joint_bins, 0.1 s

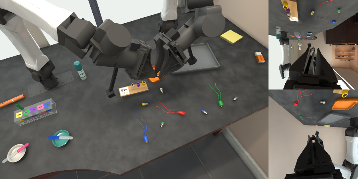R joints 41 4 110 13 55 -40, 352 50 163, 13 86 -49, -97 0 -25, 9. L joints 19 -4 115 35 37 -61, 355 77 157, 6 -87 -49, 98 -3 18, 26. Camera 646 -129 574, -54 21 -82, 44 90 -6

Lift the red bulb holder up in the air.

127 123 131 132 127 111 14 128 131 127 131 136 137 89
